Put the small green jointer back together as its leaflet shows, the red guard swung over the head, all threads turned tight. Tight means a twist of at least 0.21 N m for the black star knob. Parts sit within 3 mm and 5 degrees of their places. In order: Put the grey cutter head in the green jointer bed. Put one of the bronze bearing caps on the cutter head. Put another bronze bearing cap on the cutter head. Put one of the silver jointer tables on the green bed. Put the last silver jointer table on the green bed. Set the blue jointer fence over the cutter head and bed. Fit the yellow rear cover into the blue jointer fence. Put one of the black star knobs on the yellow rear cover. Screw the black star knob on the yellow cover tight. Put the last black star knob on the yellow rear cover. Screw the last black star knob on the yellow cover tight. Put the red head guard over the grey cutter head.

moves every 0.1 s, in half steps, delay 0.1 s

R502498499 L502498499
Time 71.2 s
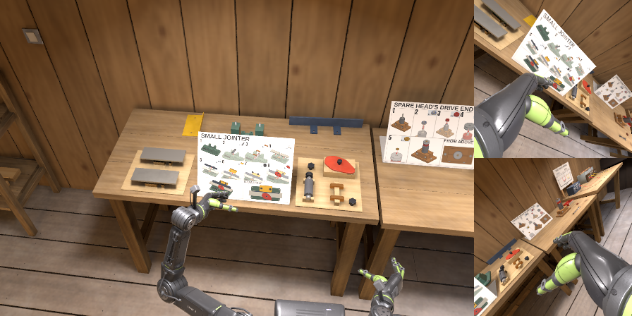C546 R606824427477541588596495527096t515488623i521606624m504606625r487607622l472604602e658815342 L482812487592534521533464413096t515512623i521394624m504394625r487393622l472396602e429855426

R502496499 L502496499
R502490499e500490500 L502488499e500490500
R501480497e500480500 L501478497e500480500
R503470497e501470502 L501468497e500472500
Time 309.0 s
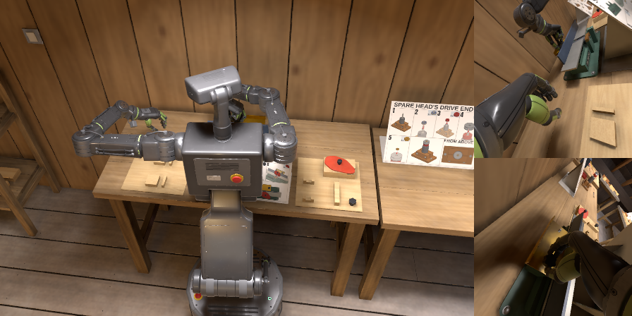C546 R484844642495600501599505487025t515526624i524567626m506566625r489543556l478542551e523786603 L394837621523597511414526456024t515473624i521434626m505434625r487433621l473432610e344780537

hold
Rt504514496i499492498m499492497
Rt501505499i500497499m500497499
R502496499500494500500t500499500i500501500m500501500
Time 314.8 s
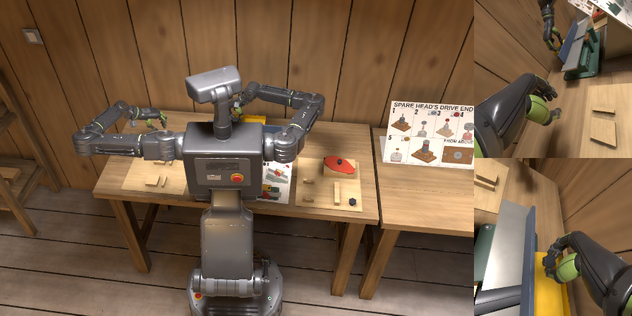C546 R484844643505600496424506565025t514526624i524566626m507565625r490542557l478541552e569787595 L394837621523597511414526456024t515473624i521434626m505434625r487433621l473432610e344780536

R500496494500590500500r500502499
R498496494500600500500e451504522
R499494496502608499500
R499494496502610499500
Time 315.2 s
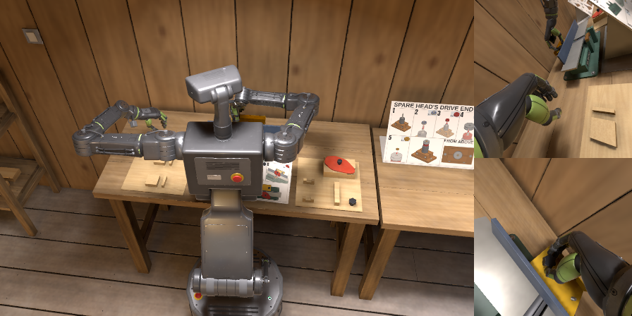C546 R484844642501600494486506599025t515526624i524566626m507565625r490543555l478542551e563789597 L395838621523597511414526456024t515473624i521434626m505434625r487433621l473432610e344780536

R497494497500608500500e413508523
R497494497500608500500e403502520
R497494497500610500500e402476519
R499496496500610500500e406448515
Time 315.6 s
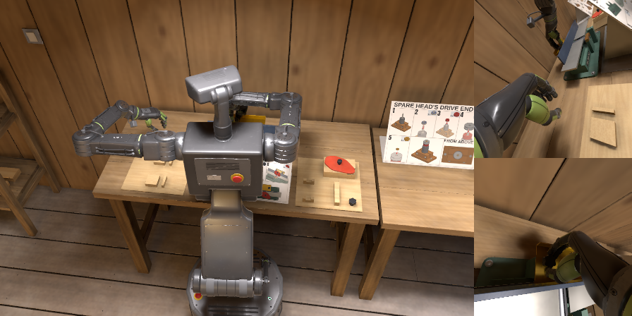C546 R484844642496600495563506577025t514526624i524566626m507566625r490543555l478542551e546791602 L394837621523597511414526456024t515473624i521434626m505434625r487433621l473432610e344780536

R499494496501604497500e411450507
R499494498501596497500 Le501500502
R499496498500582500500e441508496
R499494498501566502500t506518495 Le500508500
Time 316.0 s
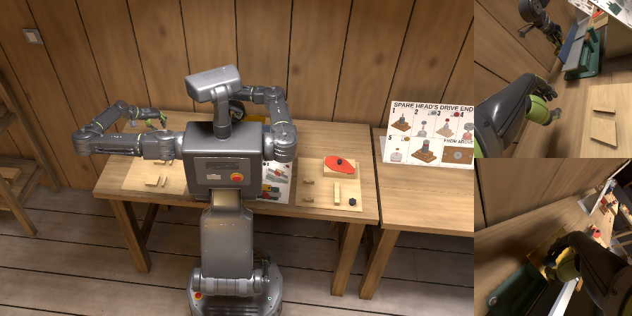C546 R484844642495600499599505513025t513526624i524566626m506566625r490543555l478542551e528784603 L394838621523597511414526456024t515473624i521434626m505434625r487433621l473432610e344779537

R500494500501544502500e469496496
Le501504502
R498496501502504499500
hold
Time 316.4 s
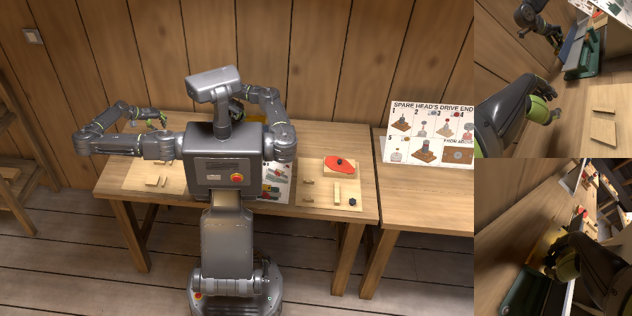C546 R484844642495600500599505487025t515526624i524566626m506565625r490543555l478542551e523785603 L394838621523597511414526456024t515473624i521434626m505434625r487433621l473432610e344779537

R500494500
Rt502509498i499494499m499495499
Rt499500500i500499500m500500501
R500494500501496502500t500498500i500502500m500502500
R500494500501492502500t500496500i500504499m501504499
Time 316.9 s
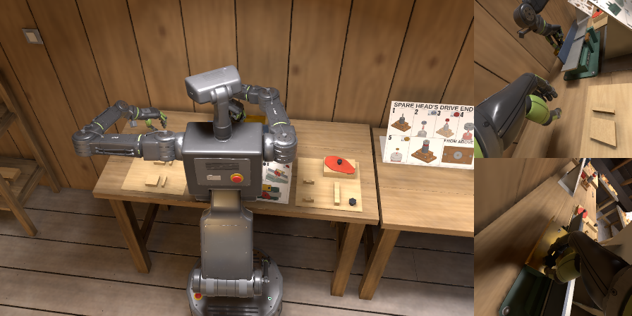C546 R484844642495600500599505487027t514525624i524568626m506567626r490543555l478542551e523785603 L394837621523597511414526456024t515473624i521434626m505434625r487433621l473432610e344780537

R500494500500482500500t501490500i500511499m500511499r500499502l500499501
R501496497500466500500m500512499r500496504l501498505
R501494496500446500500t500494500i500507500m500509500r500499505l500499504e527478503
R501490497500426500500i500501500m500502500r500499503l501498504e540456505
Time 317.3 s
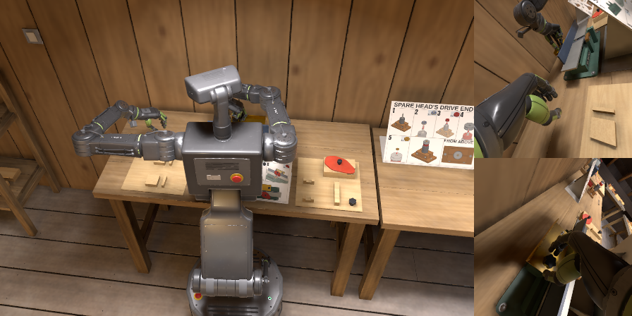C546 R483843642495600500600505502044t515517624i524577625m506576625r490542557l478540552e525784603 L394837621523597511414526456024t515473624i521434626m505434625r487433621l473432610e344780536

R503490497501412502500r500500506l501499504e548446502
R503494497500404500500l501499504e561464499 Le501508502
R503494497500398500500t500501500m500499500l500501503
R502496499501396502500r500500502l500500501
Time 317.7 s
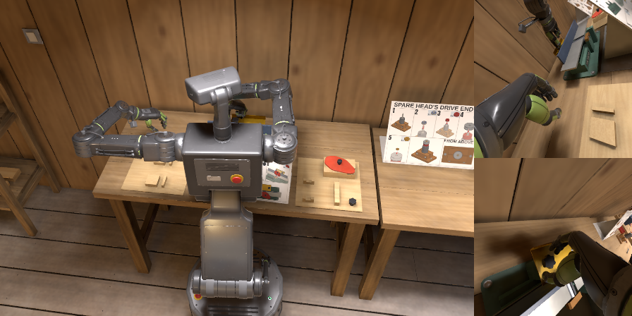C546 R484842642496600497578505562048t515515624i524578625m506578625r490540564l479539558e536775603 L394838620523597511414526456024t515473624i521434626m505434625r487433621l473432610e344781536

R503502497498396501500l500500501
R501500497498396501500
R501500497501396502500e573492478
R501500497501396502500
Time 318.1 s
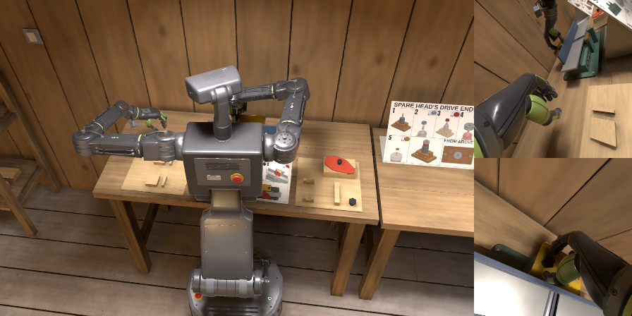C546 R484842642500600494510506599047t515516624i524578625m506578625r490540566l479539559e554773600 L394837621523597511414526456024t515473624i521434626m505434625r487433621l473432610e344780537

R502496499501404502500
R503496501501416502500
R503500501499426503500
R500500500499430503500e511508496
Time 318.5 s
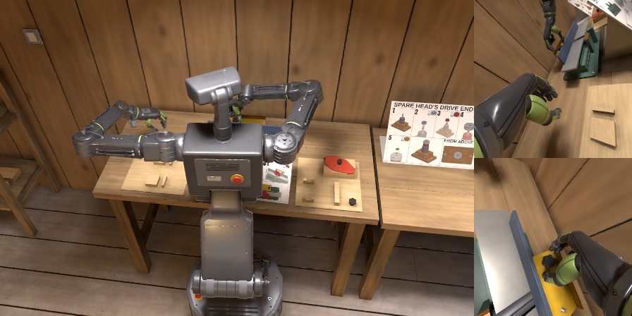C546 R484842642504600496441506580047t515516624i524578625m506578625r490540566l479539560e566773596 L394837620523597511414526456024t515473624i521434626m505434625r487433621l473432610e344781536

R502498499501432502500
R502498499500432500500e498546505
R502502499500426500500e489578504
R502502499500418500500e470592507
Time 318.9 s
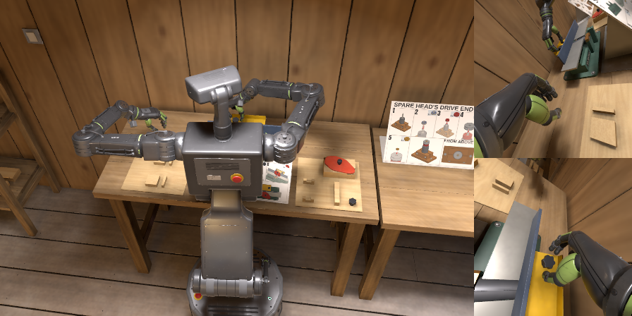C546 R484842642505600498409506540047t515516624i524578625m506578625r490540566l479539560e567778596 L394837621523597511414526456024t515473624i521434626m505434625r487433621l473432610e344780536

R504506499502414499500e451576511
R503510497500414500500
R502506499501418502500
R502506499501434502500
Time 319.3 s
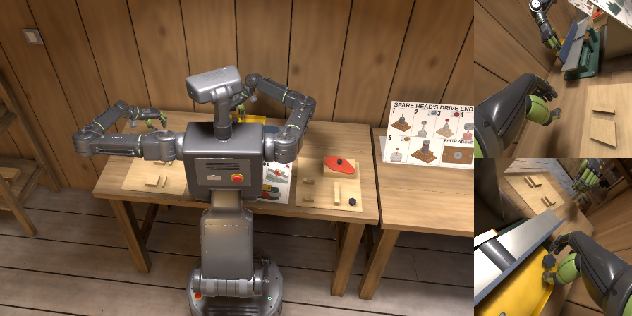C546 R484844642505600501403505478047t515516624i524578625m506578625r490540566l479539560e558793598 L394837621523597511414526456024t515473624i521434626m505434625r487433621l473432610e344780536

R501504497502454499500
R503500497502478499500
R504498499502494499500
hold
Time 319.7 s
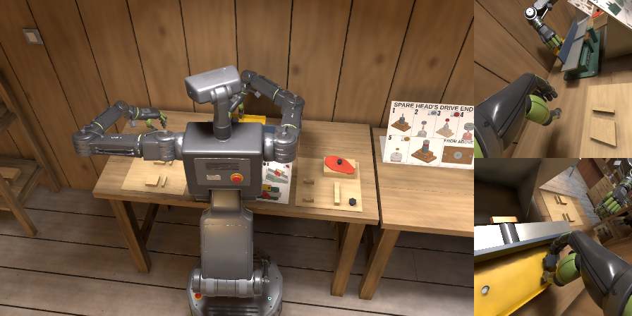C546 R484845642504600503417505445047t515516624i524578625m506578625r490540566l479539560e548794601 L394837621523597511414526456024t515473624i521434626m505434625r487433621l473432610e344780536

hold
Rt500505500i500495500m500495500
hold
Rt500505500i500495500m500495500
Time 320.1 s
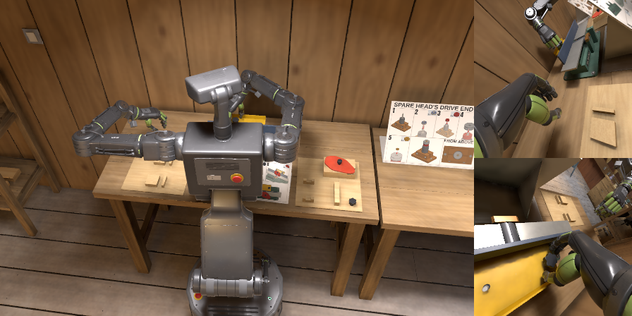C546 R484845643504600503417505445045t515517624i524577625m506577625r490540566l479539560e548794601 L394837621523597511414526456024t515473624i521434626m505434625r487433621l473432610e344780536

Rt500504500i500495500m500495500
Rt500504500i500495500m500495500
Rt500504500i500495500m500495500
Rt500504500i500495500m500495500
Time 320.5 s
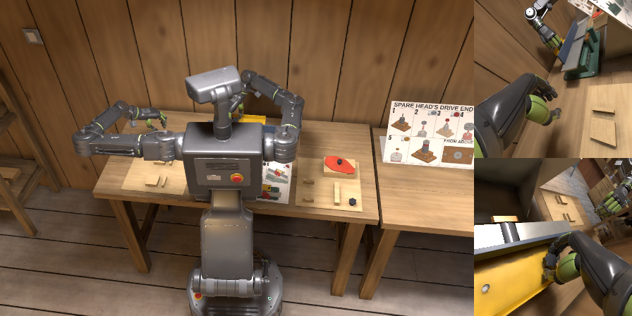C546 R484845643504600503417505445032t515522624i524570625m506570625r490540566l479539560e548794601 L394837621523597511414526456024t515473624i521434626m505434625r487433621l473432610e344780536

Rt500504500i499500500m500495500
Rt500502500m500499500
Rt501511497i499493498m500495498r500500499l500500499
Rt502521494i499487497m499490496r500500497l501500497
hold
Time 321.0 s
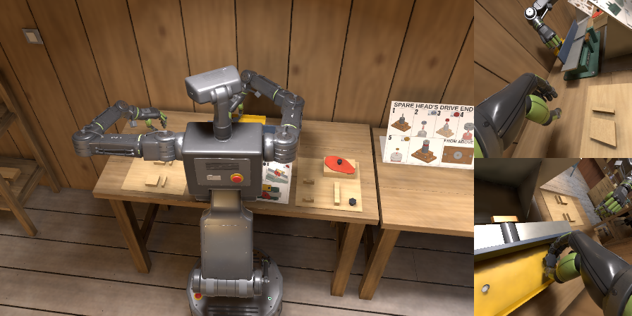C546 R484845643504600503417505445026t515526624i524569625m506567626r490540565l479539559e548794601 L394837621523597511414526456024t515473624i521434626m505434625r487433621l473432610e344780536

R501498497500504500500t501520494i498487497m500489496r500500497
R503498497500524500500m500490496r500500497l501500497e520498497
R503498497500546500500t502520494i498488497
R503498497500566500500r500500497
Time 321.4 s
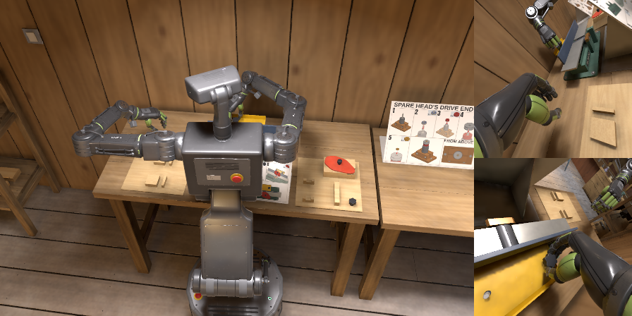C546 R484845643505600502411505456024t514527624i524567625m506566625r491540561l480539556e550793600 L394837621523597511414526456024t515473624i521434626m505434625r487433621l473432610e344780536

R503496497500578500500t503523492i498487496m500489495r499500497l500500498e561492482
R503496497500582500500t504526491i498486496m500488495
R501496497500584500500t504529489i498485495m500486494r500501498l500501498
R501496496500584500500m499486494r500501498
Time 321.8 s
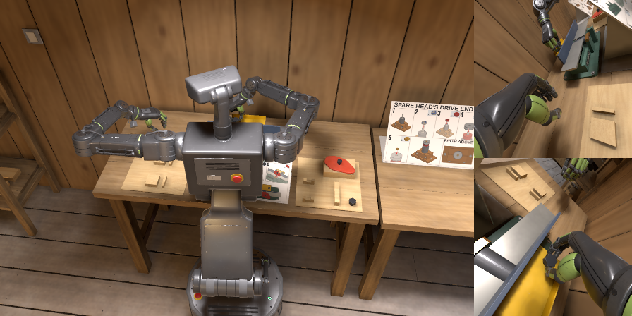C546 R484845643506600499401506513024t514527624i525567625m506566625r490540558l479539553e563792596 L394837621523597511414526456024t515473624i521434626m505434625r487433621l473432610e344780536

R501496496501582502500t505529489l500501499
R501496496501580502500r499501499l500501499e509492497
R501496496500580500500
R501496496499584498500
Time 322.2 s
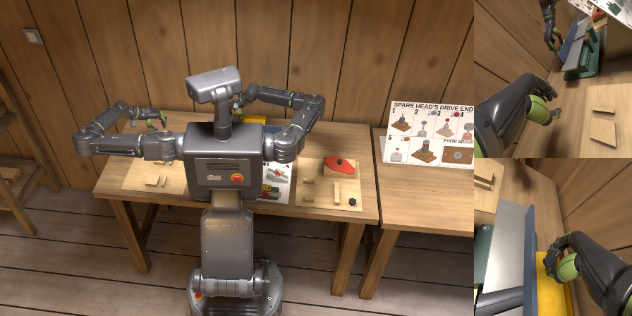C546 R484845642504600496427505568023t513528624i525567625m506566625r490541557l479540552e569789594 L394837621523597511414526456024t515473624i521434626m505434625r487433621l473432610e344780536

R499496496499590498500i497485495r500502499l500501499
R499496496502598499500
R499496496502604499500
R499496496499606498500t507528489e416510526
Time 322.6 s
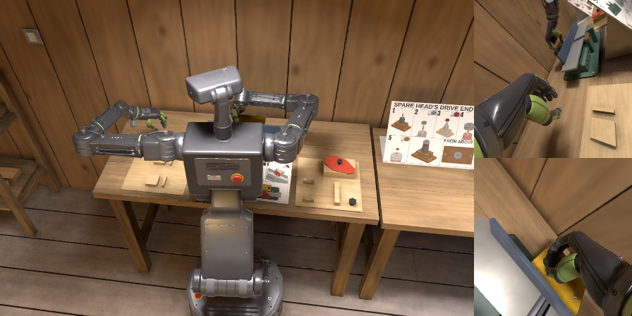C546 R484845642500600495489505599023t513528624i524567625m506566625r490543556l478542551e563790597 L394837621523597511414526456024t515473624i521434626m505434625r487433621l473432610e344780536

R499494498499606498500
R499494496499606498500e407506519
R499494496499600498500e413480517
R499494496499584498500e426460514
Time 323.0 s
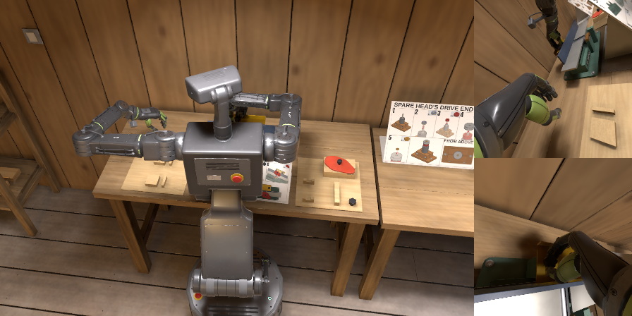C546 R484845642496600496563506577023t512528624i525566625m506566625r490543556l478542551e546793601 L394838621523597511414526456024t515473624i521434626m505434625r487433621l473432610e344780536

R499494496499568498500t510528490m500485494e437460508
R501494496499554498500e446466505
R501494497500544500500e456472503
R501494496498540501500e465482502
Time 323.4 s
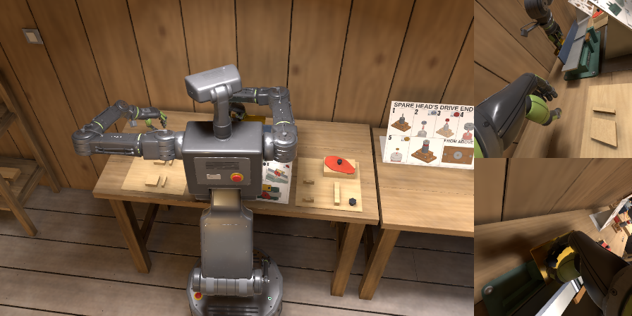C546 R484845642495600498592505540023t510528624i525566625m507567625r490543556l478542551e533785603 L394837621523597511414526456024t515473624i521434626m505434625r487433621l473432610e344779537

R501494496498536501500t513528489m499484493 Le500508500
R499494496500532500500
R499494498500530500500t516528490m498483493
R499494496498530501500
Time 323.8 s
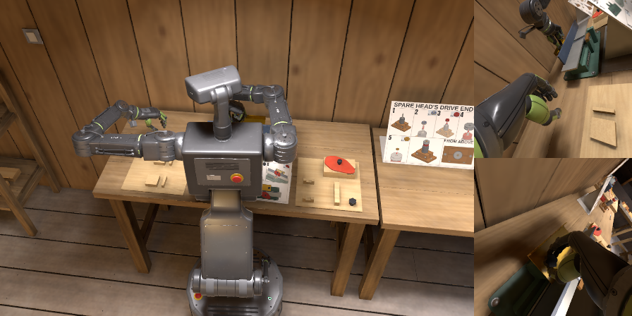C546 R484845642495600500599505516023t507528623i525565625m507567625r490543556l478542551e528783603 L394837621523597511414526456024t515473624i521434626m505434625r487433621l473432610e344780536

R499494496498524501500t519528490i496486496
Rt520528489i496485495
hold
R500496500
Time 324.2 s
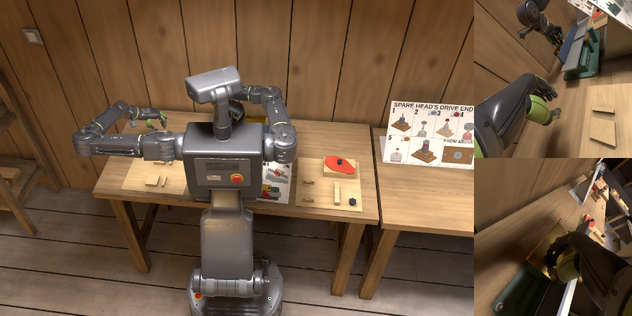C546 R484845642495600500600505504022t508529623i525566625m505565625r490543556l478542551e525784603 L394837620523597511414526456024t515473624i521434626m505434625r487433621l473432610e344780536

Rt521528489i496483495m500486494
Rt513516496i497491498m500492497
Rt501502500i500499500m500499500
Rt500498500i500502500m500502500
Rt500496500i500504500m500504500
Rt503491500i500509500m500508500r500499502l500499501
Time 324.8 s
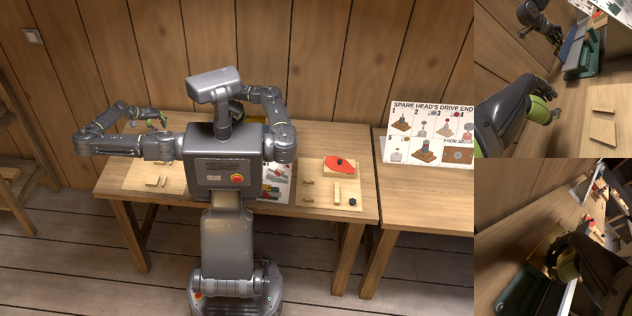C546 R484845642495600500600505503026t507527623i526568625m505568626r490543556l478542551e525784603 L394837621523597511414526456024t515473624i521434626m505434625r487433621l473432610e344780537

Rt506487500i500513499m500512499r500497503l500499503
Rt506491501i499508500m501511499r500498506l501498506
Rt504496501i499503500m501504500r500500505
Ri499499500r500500504l500499502
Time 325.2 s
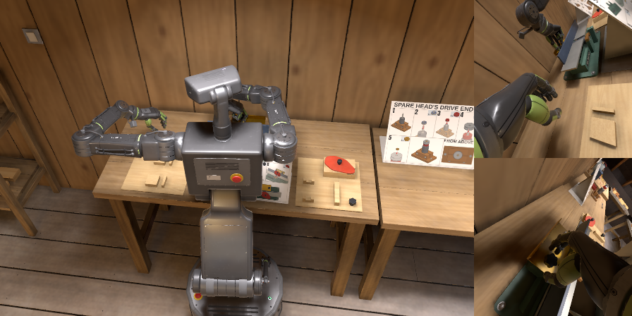C546 R483845642495600500600505503049t513515624i525580625m506580625r490541560l478540555e525784603 L394837621523597511414526456024t515473624i521434626m505434625r487433621l473432610e344780536

Rt501501500m500498500l500500502
Ri499499500r500500502
Rt501500500m500499500r500500502
Rt501500500r500500502l501500502
R503496497
R503490497r500499501
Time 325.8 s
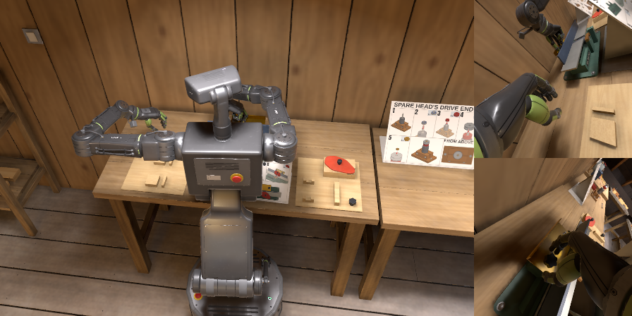C546 R483845642495600500600505503047t515516624i524578625m506578625r490541565l479539558e525784603 L394837621523597511414526456024t515473624i521434626m505434625r487433621l473432610e344780536

R501474497l500500501
R501466497
R505470496500496500500
R509478495500488500500
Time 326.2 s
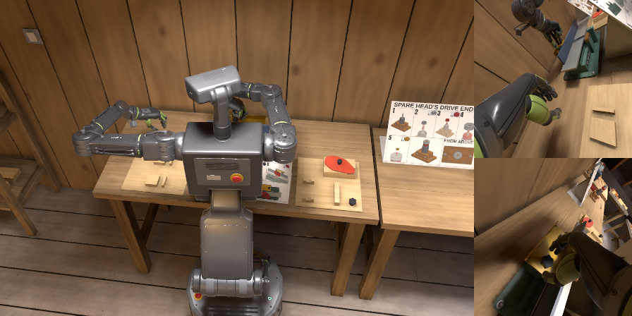C546 R483840642495600500600505503047t515516624i524578625m506578625r490540566l479539560e525782603 L394837621523597511414526456024t515473624i521434626m505434625r487433621l473432610e344780536

R511482496500478500500
R518482496500468500500e528464500
R525482493500460500500e540444498
R535480490500454500500e556446495
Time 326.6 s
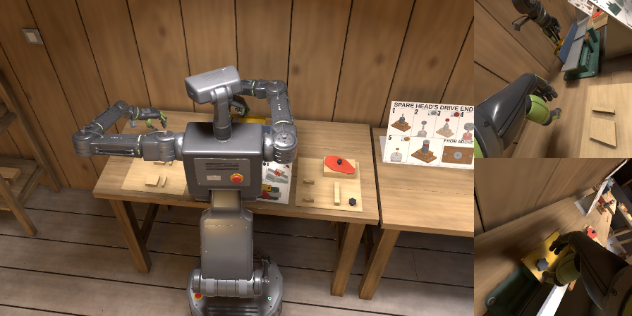C546 R486836641495600499597505523047t515516624i523578625m506578625r490540566l479539560e531777604 L394838621523597511414526456024t515473624i521434626m505434625r487433621l473432610e344780536

R548478485500448500500e573454490
R561480480500444500500e590466484
R570480477498442501500e604474475
R580482473498442501500e614478463
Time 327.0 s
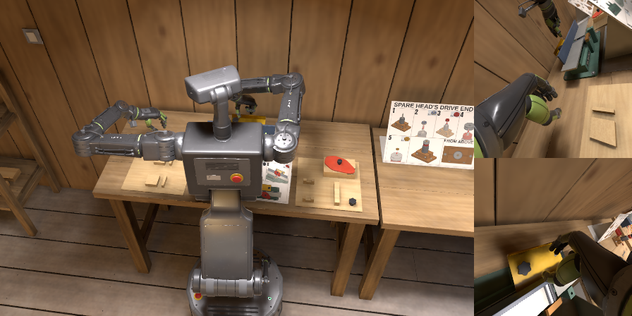C546 R497832638496600497580505560047t515516624i523578625m506578625r490540566l479539560e547767601 L394837621523597511414526456024t515473624i521434626m505434625r487433621l473432610e344780536

R586484467500444500500
R592484460500444500500
R597488456500444500500
R599490451500444500500
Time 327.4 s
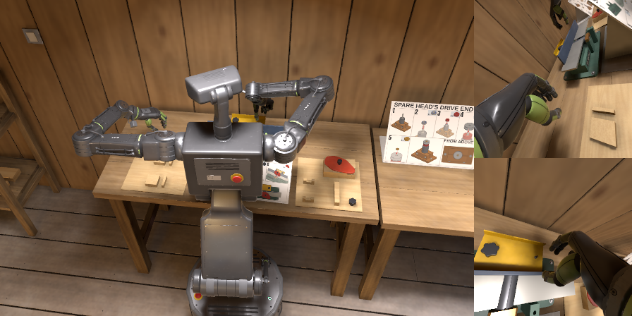C546 R517829631498600495547505588047t515516624i523578625m506578625r490540566l479539560e575763590 L394837621523597511414526456024t515473624i521434626m505434625r487433621l473432610e344780536

R603492445498442501500
R605494443498442501500
R603496439500444500500
R600498436500446500500
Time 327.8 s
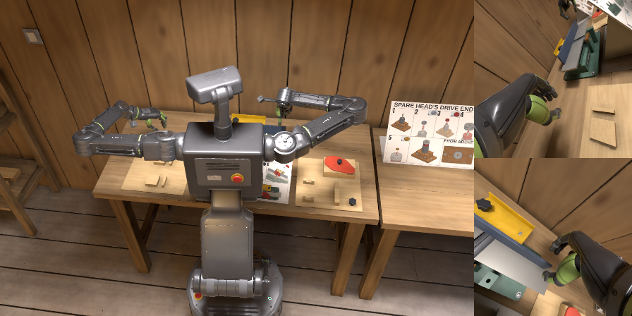C546 R539827619500600494505506600047t515516624i523578625m506578625r490540566l479539560e602768561 L394837621523597511414526456024t515473624i521434626m505434625r487433621l473432610e344780536

R598500435500446500500
R595502433500446500500
R592504430500448500500
R588506427499446498500
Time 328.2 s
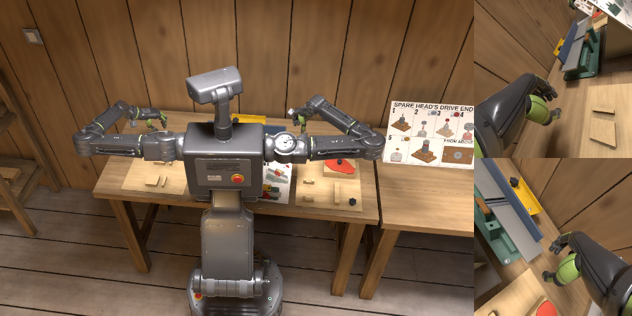C546 R560828604501600495465505593047t515516624i523578625m506578625r490540566l479539560e612779525 L395837620523597511414526456024t515473624i521434626m505434625r487433621l473432610e344780537

R587508424499444498500e481546402
R586512420500444500500
R582516415500442500500
R579518414497440499500
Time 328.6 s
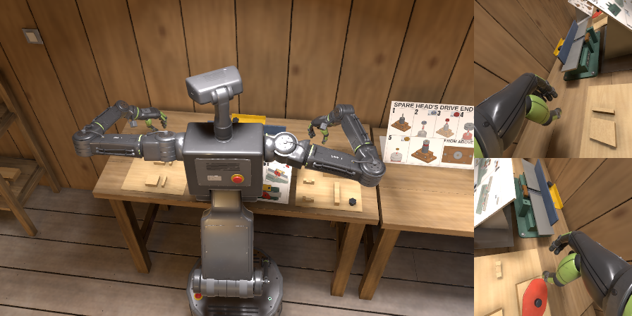C546 R579830587503600497430504571047t515516624i523578625m506578625r490540566l479539560e608789502 L395837620523597511414526456024t515473624i521434626m505434625r487433621l473432610e344780537

R575518413497440497500
R568522413497440497500e487516475
R563526415497440499500
R557528417497440499500
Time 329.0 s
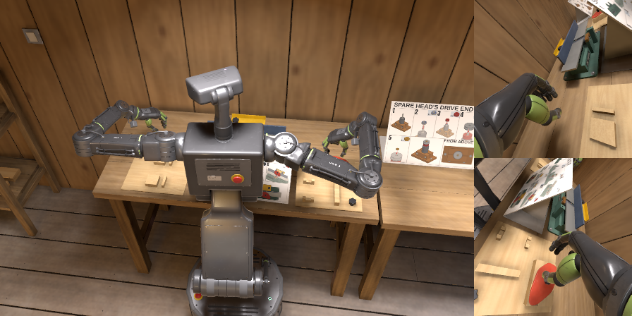C546 R595835568505600500406504534047t515516624i523578625m506578625r490540566l479539560e604793492 L395837620523597511414526456024t515473624i521434626m505434625r487433621l473432610e344780537

R552530419497440497500
R545532424497440497500e500470489
R538536429497442497500e503450490
R532538435497442497500e506444498
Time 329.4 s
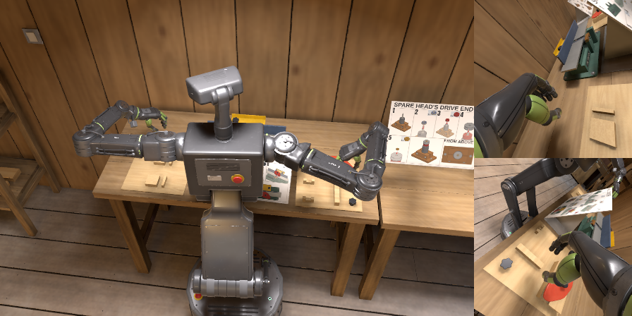C546 R606842551505600502401505490047t515516624i523578625m506578625r490540566l479539560e602791488 L395837620523597511414526456024t515473624i521434626m505434625r487433621l473432610e344780537

R527542445497440499500e506458504
R520544455497442499500e505480509
R515542465497446499500
R509540473500450500500
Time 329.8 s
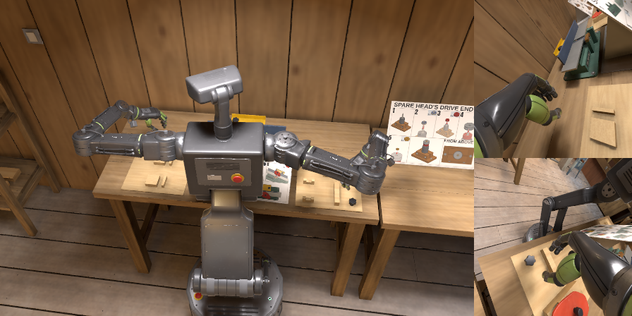C546 R611852539504600503414505449047t515516624i523578625m506578625r490540566l479539560e603783488 L395837620523597511414526456024t515473624i521434626m505434625r487433621l473432610e344779537

R506534481500458500500
R504528488499468498500
R502520493499478498500
R501510496500486500500
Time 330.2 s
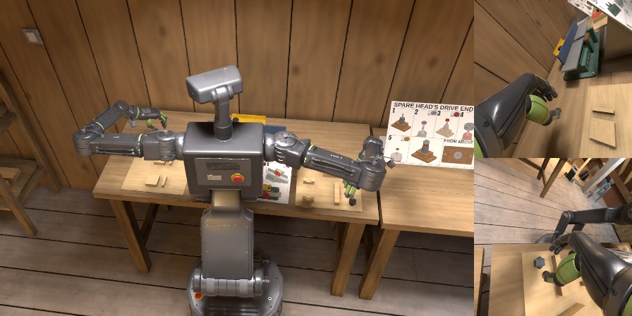C546 R612859535504600504433506426047t515516624i523578625m506578625r490540566l479539560e604781490 L395837620523597511414526456024t515473624i521434626m505434625r487433621l473432610e344779537

hold
R500500500
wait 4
R498498501
R497498503
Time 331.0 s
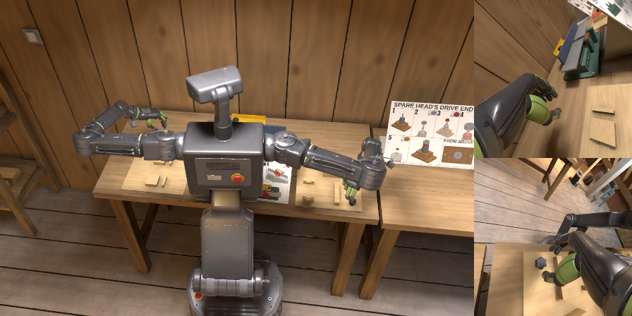C546 R612860535503600504436505424047t515516624i523578625m506578625r490540566l479539560e605781491 L395837620523597511414526456024t515473624i521434626m505434625r487433621l473432610e344779537

hold
hold
R502514499t500498500i500501500m500502500
R504530499
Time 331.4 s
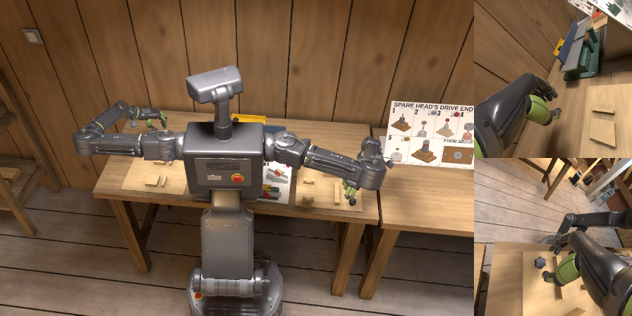C546 R612860535503600504436506424047t515516624i523578625m506578625r490540566l479539560e605781491 L395837620523597511414526456024t515473624i521434626m505434625r487433621l473432610e344779537

R504538499498500501500m500501500e508506516
R502540499i500501500e506508517
R499536498
R500528500
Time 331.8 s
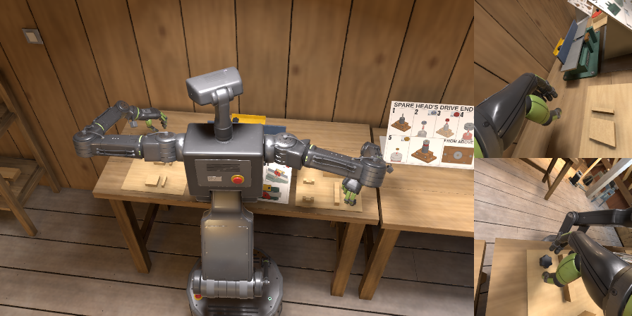C546 R613868535503600503436504424050t515514624i524579625m506579625r490540566l479539560e606782495 L395838620523597511414526456024t515473624i521434626m505434625r487433621l473432610e344781537

R500516500
hold
hold
Rt500505500i500495500m500495500
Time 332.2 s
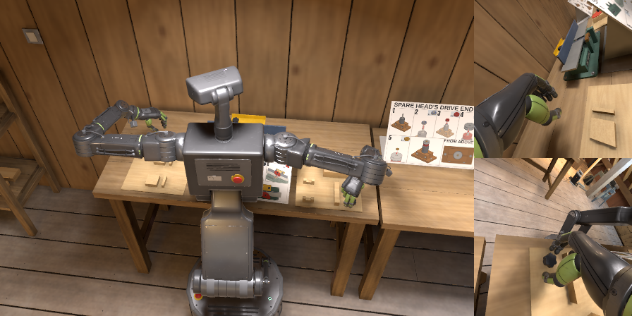C546 R613872535503600504436505424050t515514624i524579625m506579625r490540566l479539560e607782497 L395837620523597511414526456024t515473624i521434626m505434625r487433621l473432610e344780537

hold
Rt500505500i500495500m500495500
Rt500504500i500495500m500495500
Rt500504500i500496500m500495500
